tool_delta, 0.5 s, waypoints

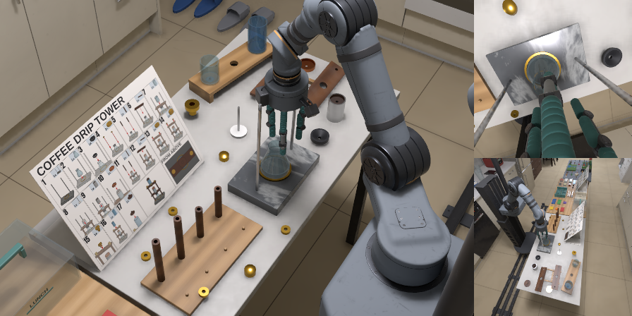R 120 1223 1160, 3 100 -1, 16 0 99, 60. Base. Camera 1369, 0 74 67, 100 0 0

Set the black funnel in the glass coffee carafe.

R404538514500502473510
